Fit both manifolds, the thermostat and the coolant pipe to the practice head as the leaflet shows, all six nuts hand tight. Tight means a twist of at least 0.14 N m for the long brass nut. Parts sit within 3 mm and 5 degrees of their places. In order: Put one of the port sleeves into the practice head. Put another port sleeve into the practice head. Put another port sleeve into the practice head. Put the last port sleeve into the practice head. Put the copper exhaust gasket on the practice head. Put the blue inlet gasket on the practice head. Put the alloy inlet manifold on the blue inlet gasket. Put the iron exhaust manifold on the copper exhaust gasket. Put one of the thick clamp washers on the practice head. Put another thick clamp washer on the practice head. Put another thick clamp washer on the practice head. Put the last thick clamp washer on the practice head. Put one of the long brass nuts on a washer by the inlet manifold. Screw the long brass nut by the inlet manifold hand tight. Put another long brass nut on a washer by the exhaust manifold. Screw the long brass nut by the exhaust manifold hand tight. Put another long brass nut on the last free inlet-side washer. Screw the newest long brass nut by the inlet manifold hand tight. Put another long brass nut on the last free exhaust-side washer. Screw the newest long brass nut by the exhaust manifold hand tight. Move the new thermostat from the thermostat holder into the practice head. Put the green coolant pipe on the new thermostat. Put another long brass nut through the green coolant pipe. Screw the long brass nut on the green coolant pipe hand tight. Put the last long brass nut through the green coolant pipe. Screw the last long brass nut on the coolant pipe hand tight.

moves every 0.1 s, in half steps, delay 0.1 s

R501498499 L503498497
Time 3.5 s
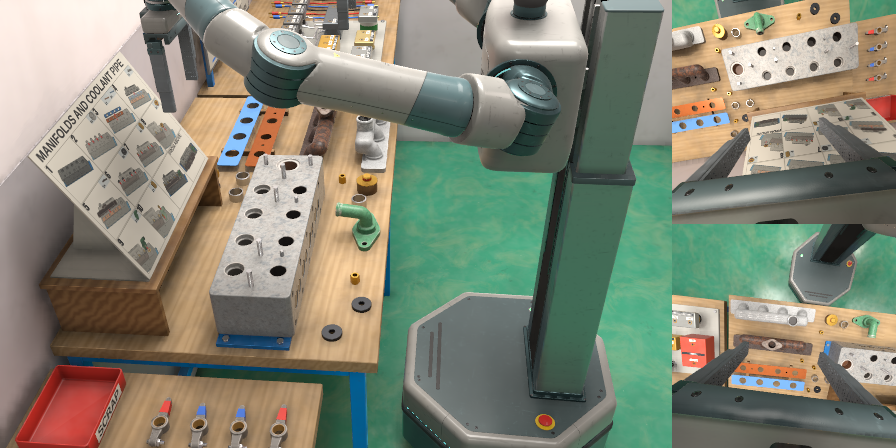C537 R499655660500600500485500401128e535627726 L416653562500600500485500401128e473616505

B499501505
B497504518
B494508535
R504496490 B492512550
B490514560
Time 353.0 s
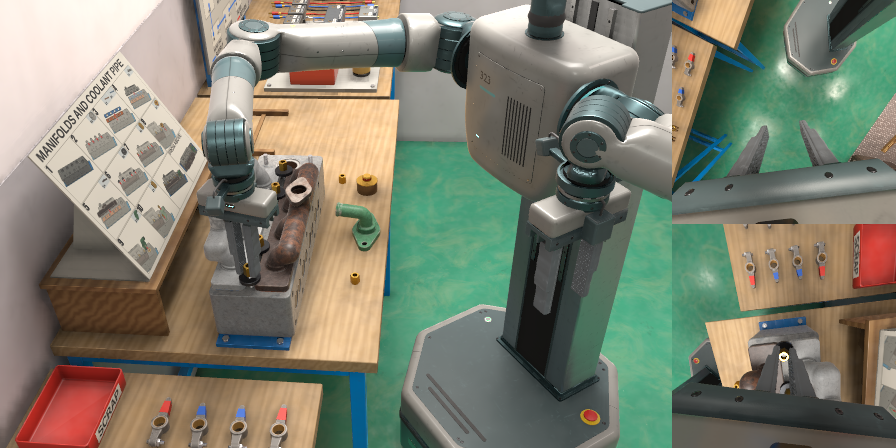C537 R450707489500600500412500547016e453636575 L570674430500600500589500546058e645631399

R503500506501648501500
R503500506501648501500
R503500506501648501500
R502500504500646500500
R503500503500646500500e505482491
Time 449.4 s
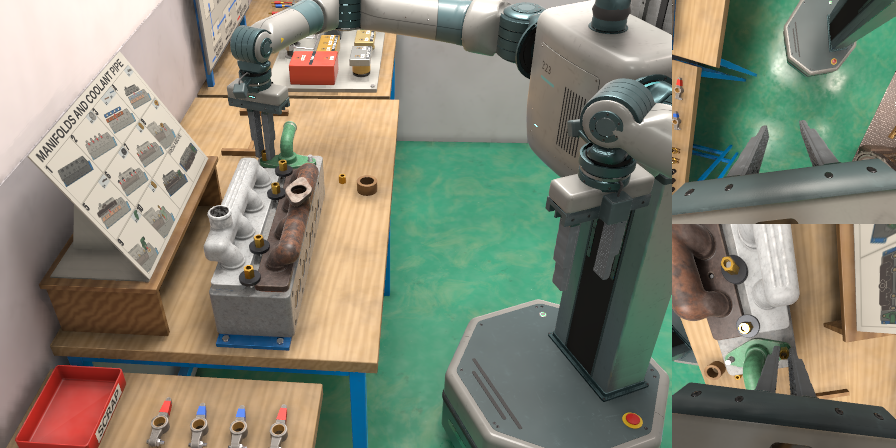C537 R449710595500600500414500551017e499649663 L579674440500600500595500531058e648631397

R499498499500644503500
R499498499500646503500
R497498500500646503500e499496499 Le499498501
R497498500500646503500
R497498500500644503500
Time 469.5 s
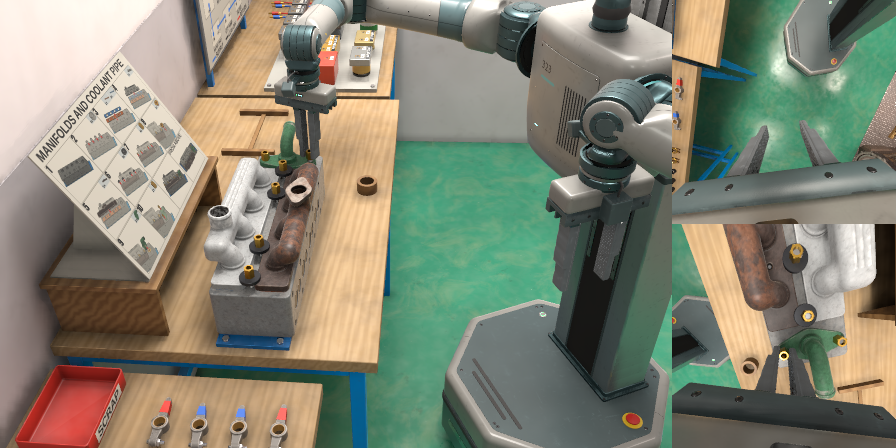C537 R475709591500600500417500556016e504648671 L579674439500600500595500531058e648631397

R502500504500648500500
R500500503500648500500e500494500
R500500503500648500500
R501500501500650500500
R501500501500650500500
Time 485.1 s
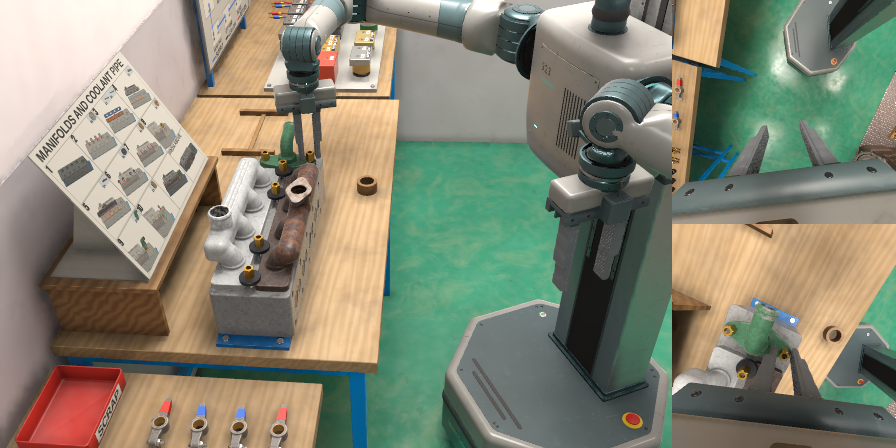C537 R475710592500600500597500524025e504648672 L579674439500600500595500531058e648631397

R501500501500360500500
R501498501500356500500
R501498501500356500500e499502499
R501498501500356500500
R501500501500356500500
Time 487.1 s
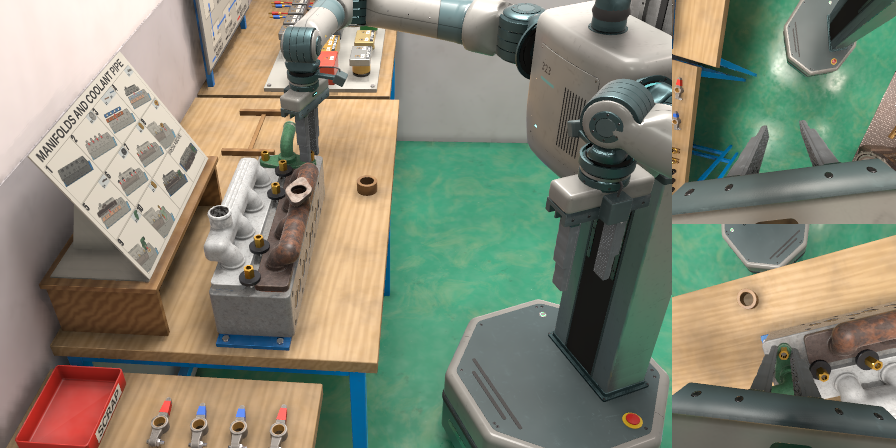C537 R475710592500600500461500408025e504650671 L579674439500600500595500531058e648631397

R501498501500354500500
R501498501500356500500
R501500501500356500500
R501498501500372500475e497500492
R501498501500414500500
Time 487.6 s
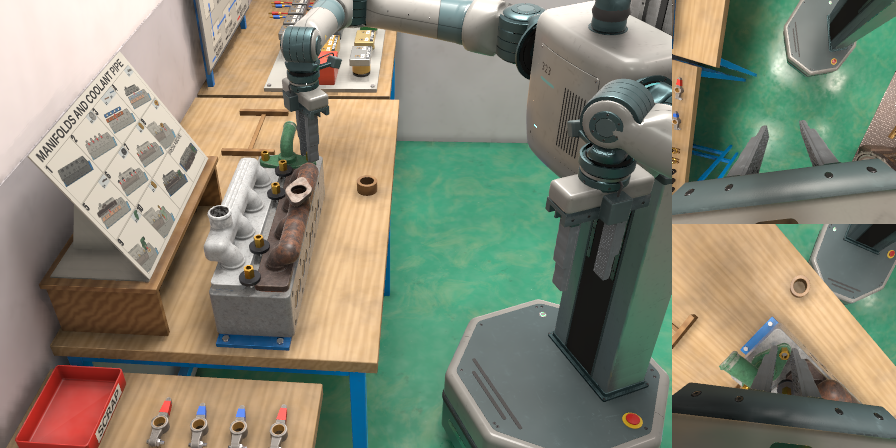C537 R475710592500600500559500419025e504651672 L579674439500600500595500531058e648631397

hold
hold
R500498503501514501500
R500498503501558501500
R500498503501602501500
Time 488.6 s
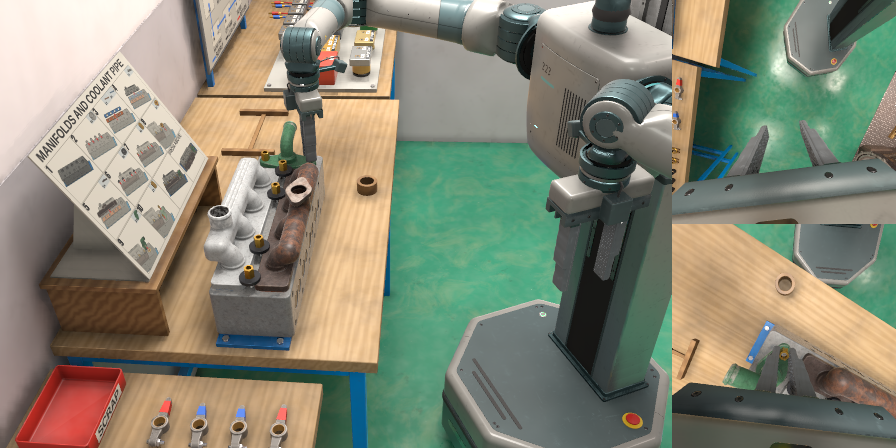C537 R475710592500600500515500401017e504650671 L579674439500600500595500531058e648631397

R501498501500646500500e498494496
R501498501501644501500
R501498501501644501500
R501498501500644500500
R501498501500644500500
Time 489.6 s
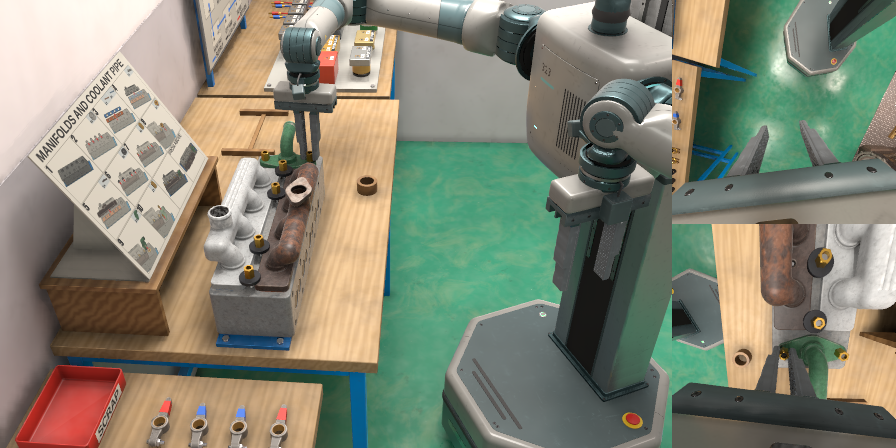C537 R475710592500600500406500534017e504649671 L579674439500600500595500531058e648632397

R499498501501644501500
R499498501501644501500e499496499
R499498501500644503500
R499498501500644503500
R499498501501644501500e500492500
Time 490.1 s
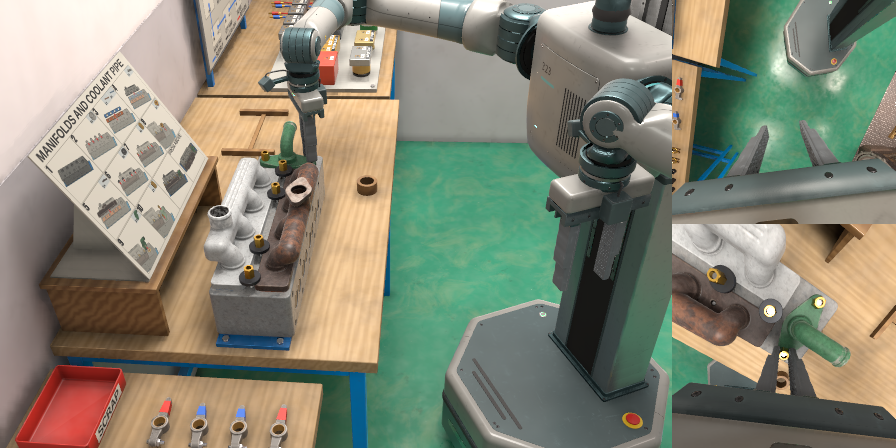C537 R475710592501600500480500598017e504649671 L579674439500600500595500531058e648631397

R499498501501646501500
R499498501501646501500
R499498501501646501500
R500498503501644501500
R500498503501636501500
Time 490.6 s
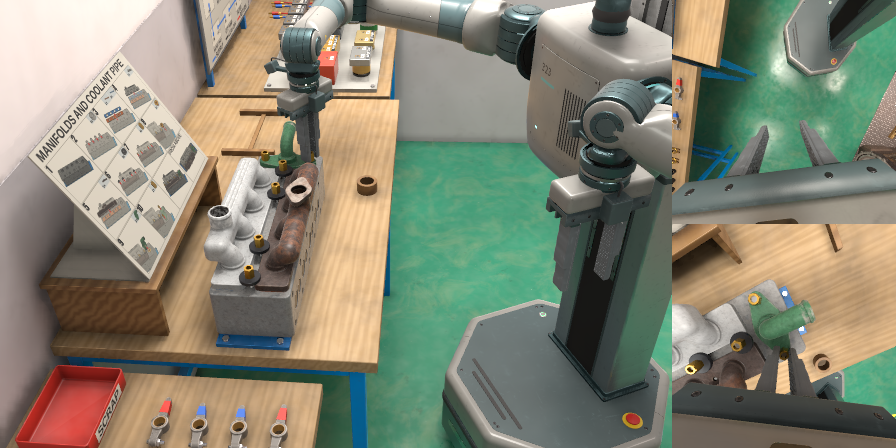C537 R475710591500600500574500567017e504648671 L579674439500600500595500531058e648632397

R500498503501598501500e497494494
R500498503501556501500
hold
hold
hold
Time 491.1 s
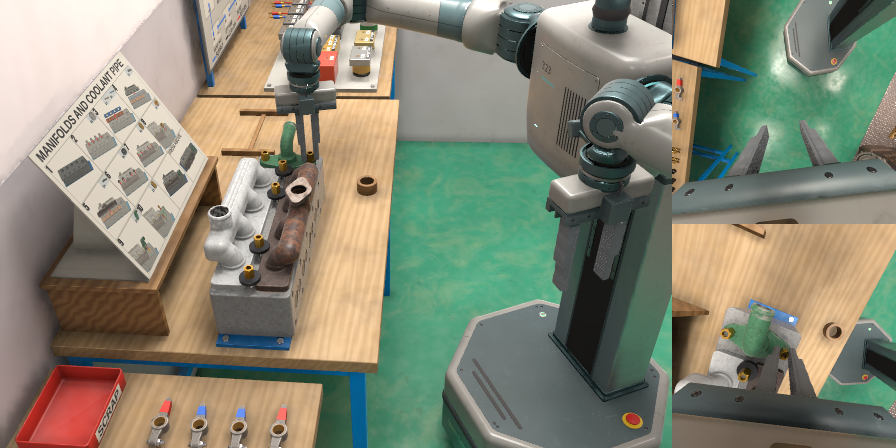C537 R475710591500600500599500510017e504647671 L579674439500600500595500531058e648631397

hold
R500498503500498500515
R500498503500498500509
hold
hold
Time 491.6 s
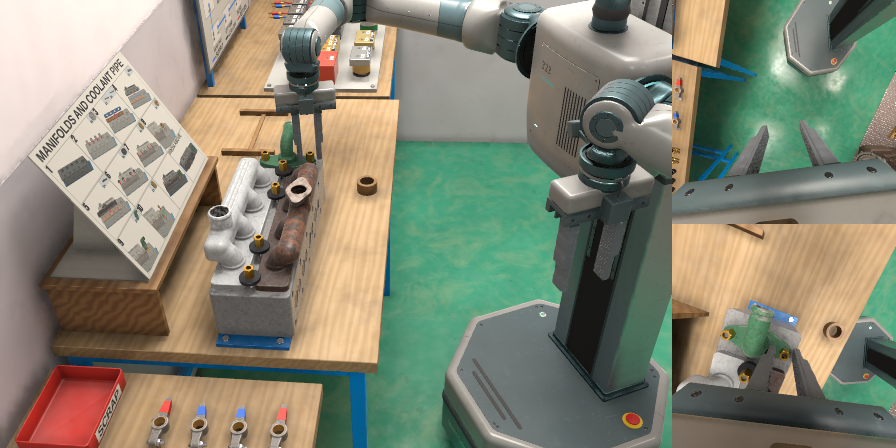C537 R475710592500600500600500510032e504647672 L579674439500600500595500531058e648631397

hold
hold
hold
hold
R501498501500476500500
R501498501500430500500
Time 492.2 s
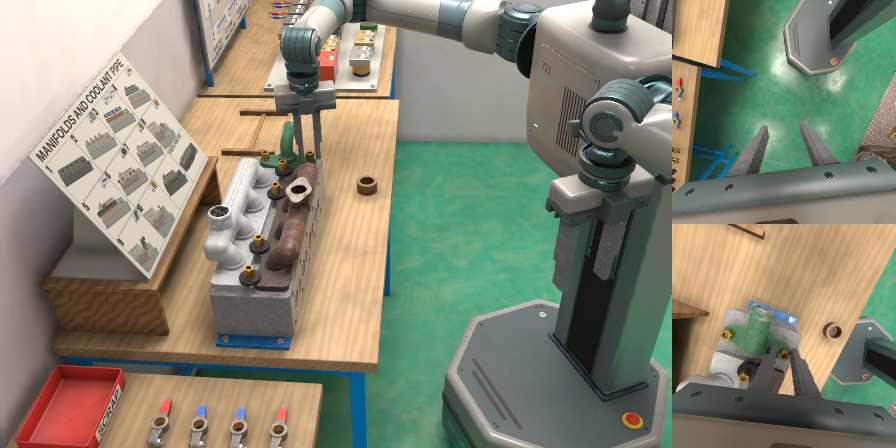C537 R475710592500600500600500510026e504647671 L579674439500600500595500531058e648631397

R501498501500390500500
R501498501500366500500
R501498501500356500500e499500499 Le497500500
R501500501500354500500
R501500501500352500500
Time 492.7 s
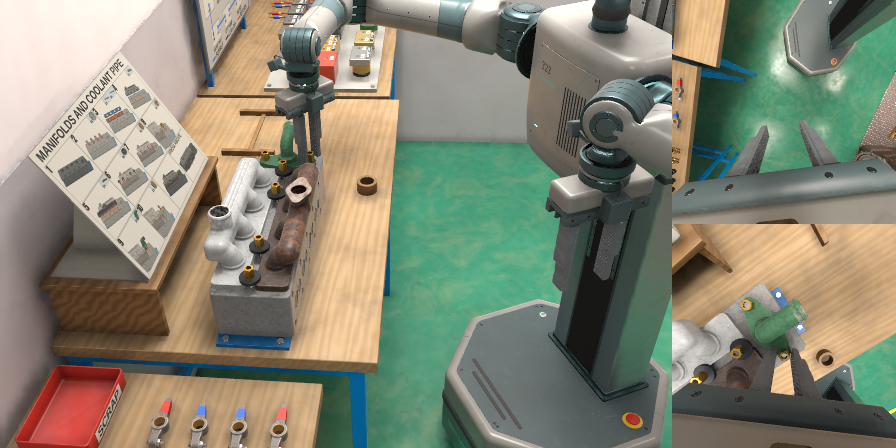C537 R475710592500600500569500572026e504648671 L579674439500600500595500531058e649631397

R503498500499352499500
R501498501499352499500e500500500
R501498501499352499500
R501498501500352500500
R501498501500352500500
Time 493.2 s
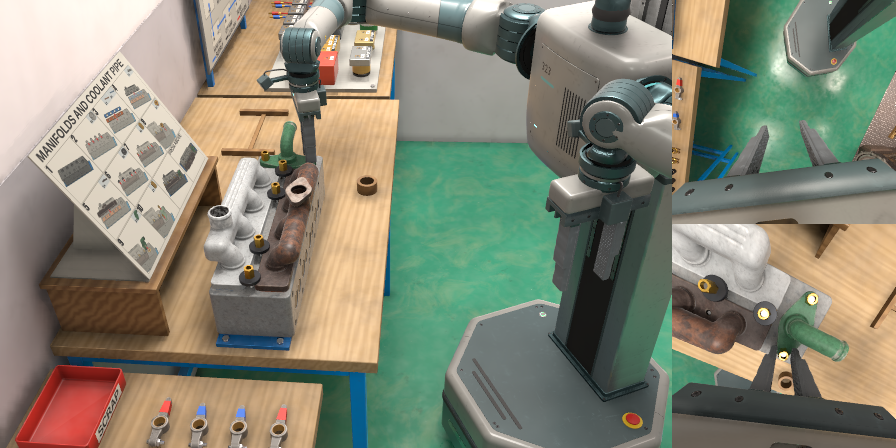C537 R475710592500600500472500596026e504648671 L579674439500600500595500531058e648631397

R501500501500352500500
R501500501500352500500e500500500
R501498501499352499500
R501496501499352499500
R501498501499352499500
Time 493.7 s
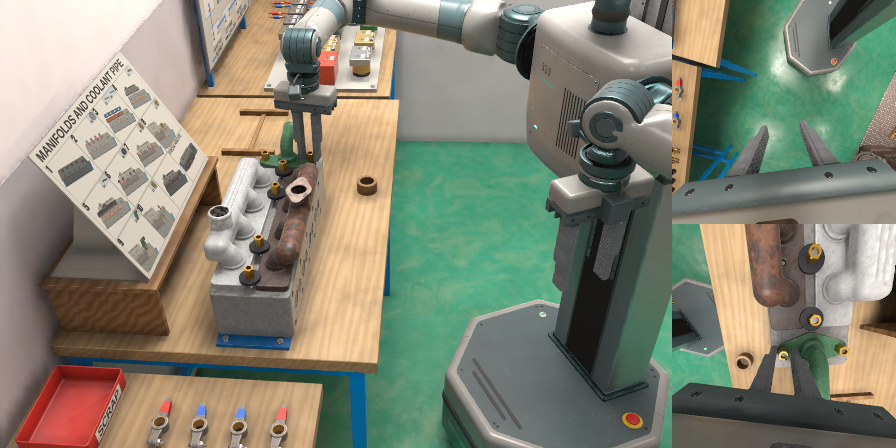C537 R475710592500600500403500522026e504649671 L579674439500600500595500531058e648631397

R501500501500352500500
R501500501500354500500e497500494
R501498501500354500500
R501498501500352500500
R501498501500352500500
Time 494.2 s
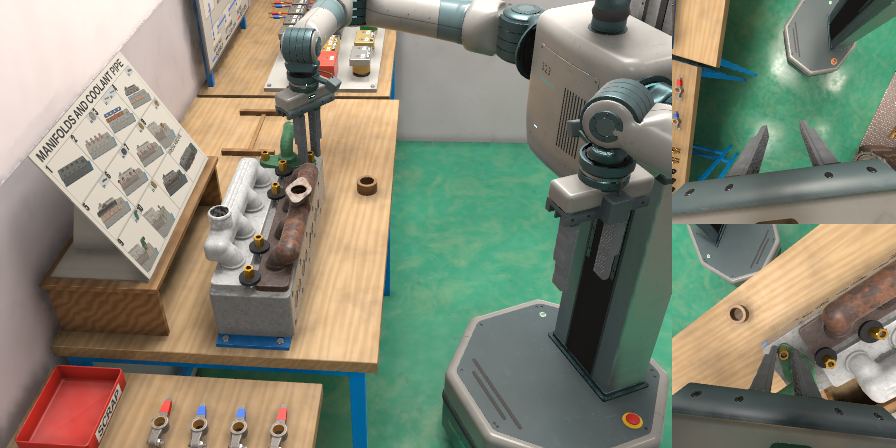C537 R475710592500600500432500427026e504650671 L579674439500600500595500531058e648631397

R501498501500352500500
R501498501500352500500e498502496
R503498500500352500500
R503498500500352500500
R501498501500378500475
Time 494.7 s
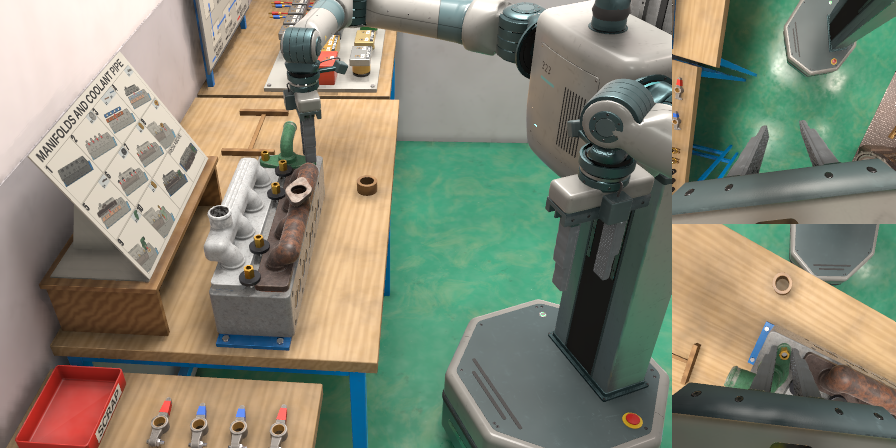C537 R475710592500600500530500405026e504650671 L579674439500600500595500531058e648631397

R501498501500422500500
hold
hold
R500498503500522500500e499494499
R500500503500570500500
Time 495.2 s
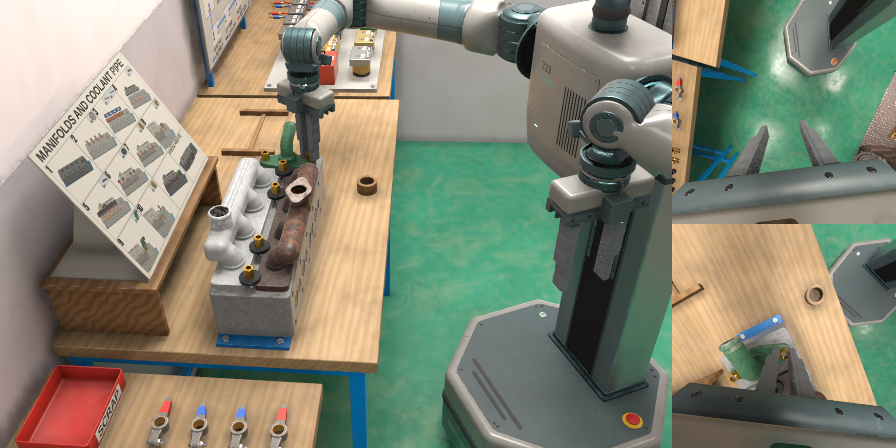C537 R475710591500600500575500434016e503651671 L579674439500600500595500531058e649631397

R500500503500614500500
R500500503500640500500
R501500501500648500500e499496499 Le499498501
R501500501500650500500 Le494504500
R501500501500652500500
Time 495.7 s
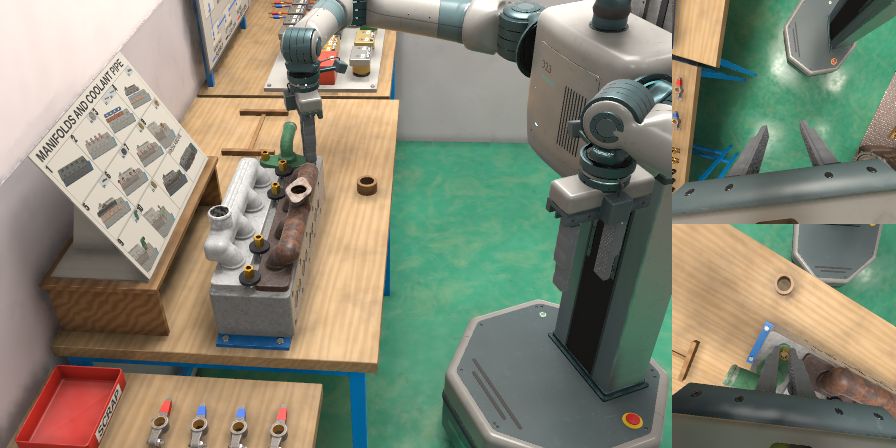C537 R475710592500600500513500401016e504650671 L579674439500600500595500531058e649631397

R501500501500652500500
R501500501500652500500
R501500501500650500500e498496496
R501500501500650500500
R501500501500650500500
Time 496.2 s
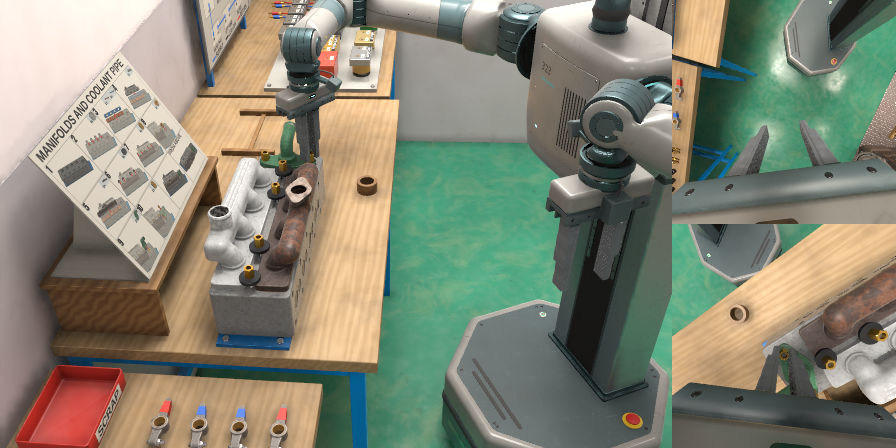C537 R475710592500600500419500441016e504650671 L579674439500600500595500531058e648631397

R501500501500652500500
R501500501500652500500e498494496
R500500500500652500500
R500500500500652500500
R499500501500652500500
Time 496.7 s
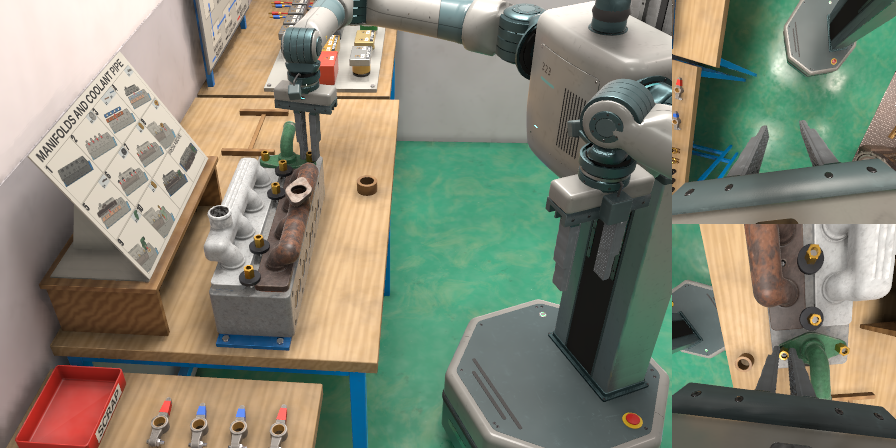C537 R475710592500600500410500544016e504649672 L579674439500600500595500531058e648632397

R499500501500650500500
R499500501500650500500e497498494
R499500501500652500500
R499500501501652501500
R501500501501654501500e499494499 Le497500500
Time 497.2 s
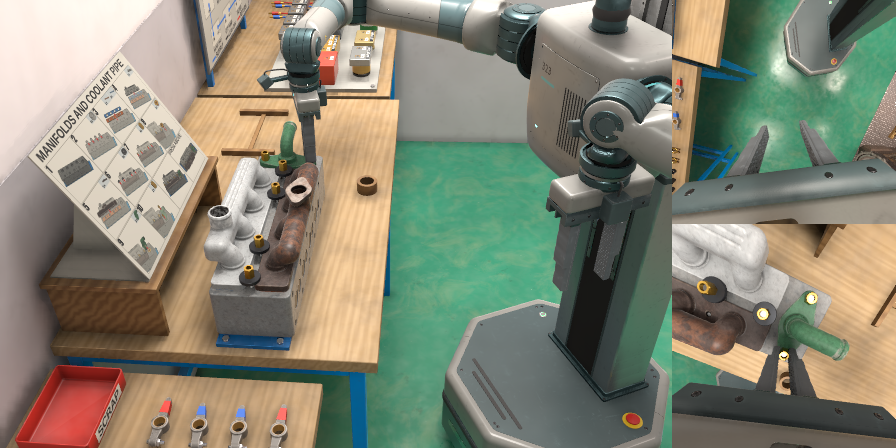C537 R475711591500600500495500600017e504649671 L579674439500600500595500531058e648631397

R504500501500652500500
R503498500500654500500
R501498501500628500500
R501498501500582500500
hold
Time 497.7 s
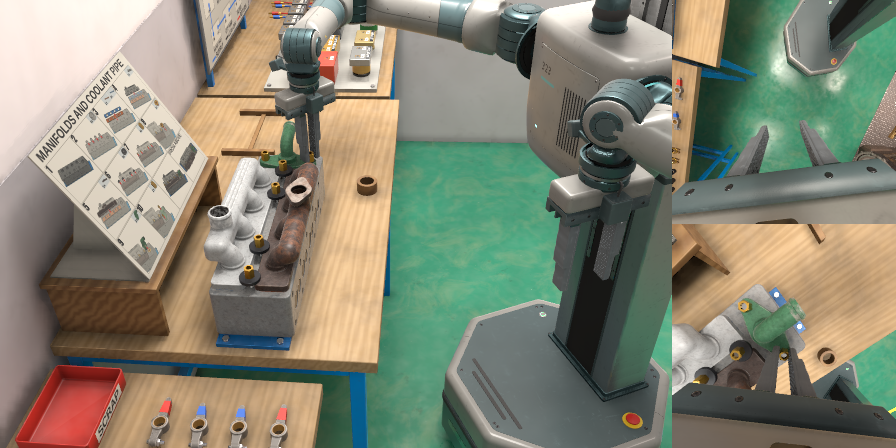C537 R475711592500600500584500554017e504648671 L579674439500600500595500531058e648631397

hold
hold
hold
R500498500500528500500
R500498500500550500500
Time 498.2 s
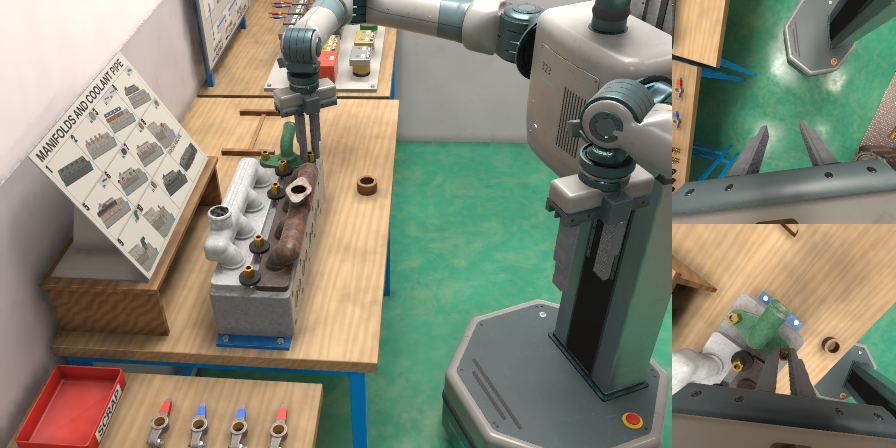C537 R475711592500600500592500539017e504648672 L579674439500600500595500531058e648631397

R500498500500548500500
hold
hold
hold
hold
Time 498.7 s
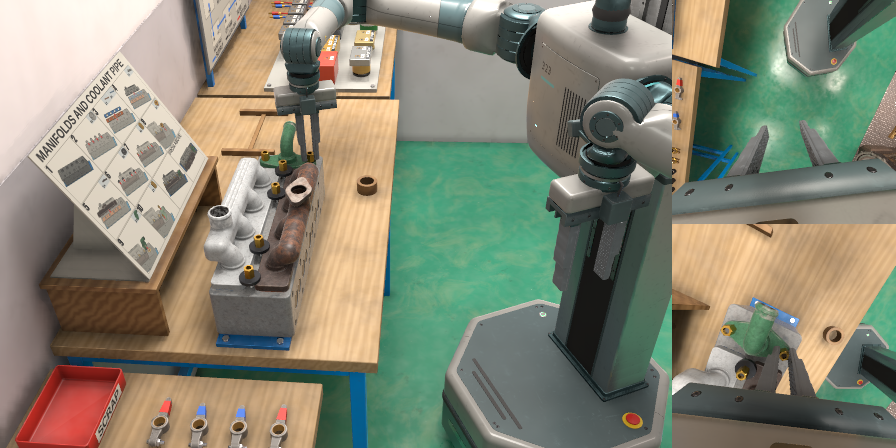C537 R475711592500600500598500518016e504648671 L579674439500600500595500531058e648631397

hold
R500498500500502500515
R500498500500502500509
hold
hold
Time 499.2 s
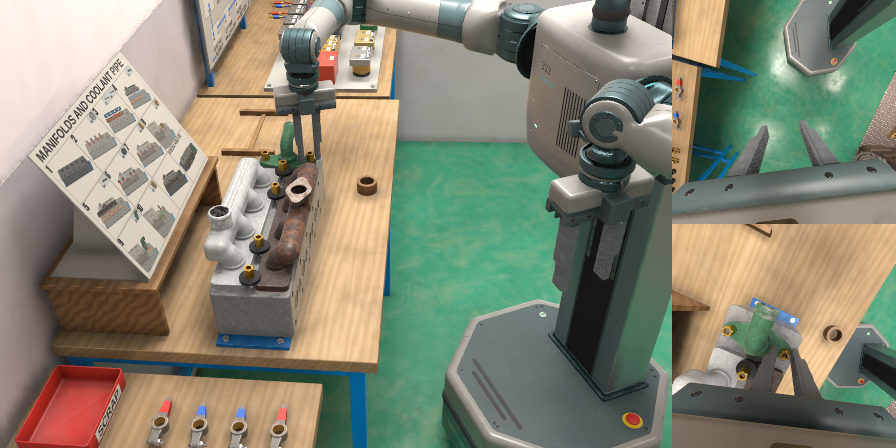C537 R475711591501600500599500516025e503648671 L579674439500600500595500531058e648631397

R503482503e500488500
R503450503e500472497
R510410501500492500500e500454494
R523374499500482500500
R544354497500472500540
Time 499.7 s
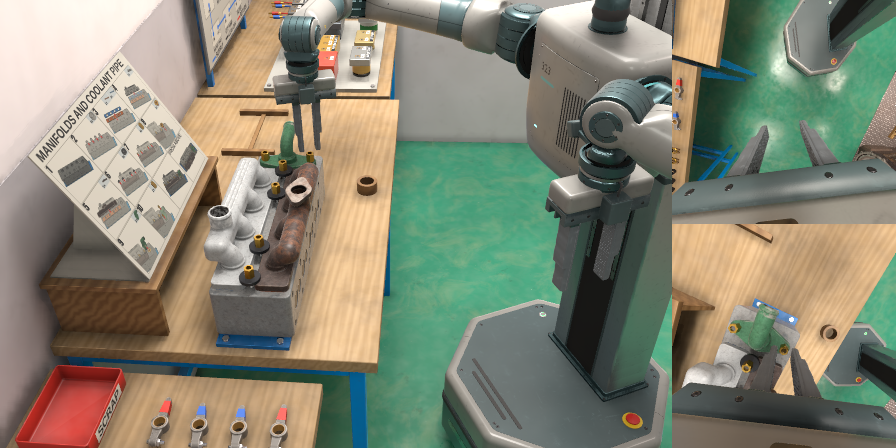C537 R475702592500600500598500518025e504645671 L579674440500600500595500531058e648632397

R569352493500468500540
R590360490500466500540e511418494
R604372490500466500511e524394497
R596412493501474499500e524408500
R569468495501484499500e516450504
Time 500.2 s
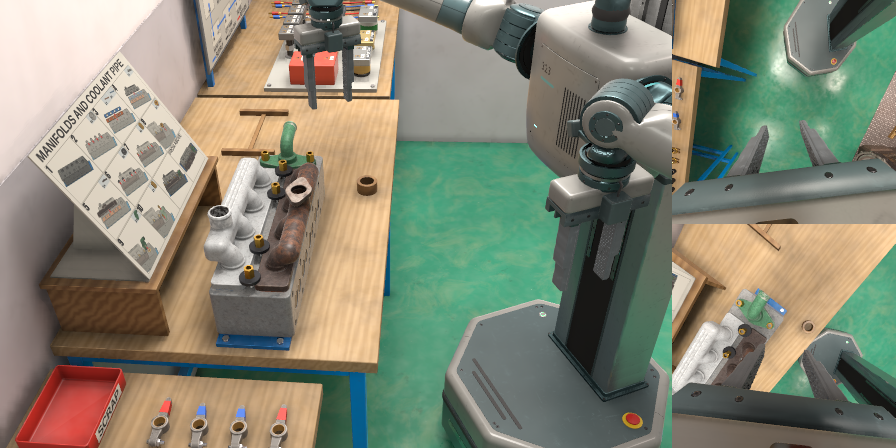C537 R490673590499600499592501540070e506629671 L579674439500600500595500531058e648631397

R538508500501492499500
R516520501
hold
hold
hold
